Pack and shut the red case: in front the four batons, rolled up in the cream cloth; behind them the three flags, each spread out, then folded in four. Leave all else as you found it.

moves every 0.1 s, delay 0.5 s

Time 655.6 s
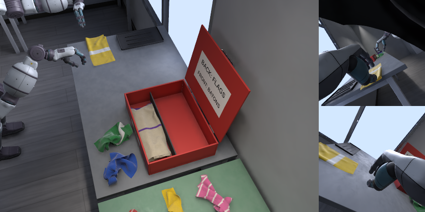C551 R384785564541590514585457530024t521536653i530580655m506580655e282796464 L365792674525571434477571567030t521467653i530417655m506416655e253768686

hold
hold
hold
hold
hold
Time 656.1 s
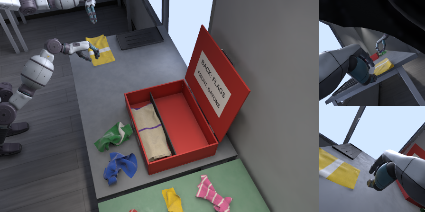C551 R397787576540591514586458530024t521536653i530580655m506580655e293796473 L379794686524570433476571566030t521467653i530417655m506416655e264768695

hold
hold
hold
L501510497498500499500t500499500i500501500m500501500
L502518494495500498500
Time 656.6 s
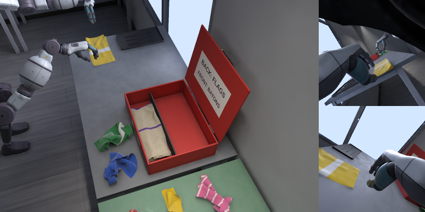C551 R396786575540591514585458530024t521536653i530580655m506580655e292796473 L378794685524570433476571566030t521467653i530417655m506416655e263768694

L503523489494500498500
L504520488494500498500
L504519486495500499500
L504518485495500499500
L505516483495500498500
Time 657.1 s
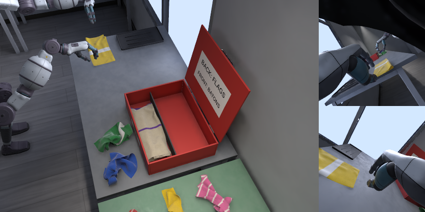C551 R396786575540591514585458530024t521536653i530580655m506580655e292796473 L378796684525569432477572565029t521467653i530417655m506417655e264769693

L505515481494500498500
L506513480494500498500
L506511480495500498500
L506509479495500498500
L506508479495500498500
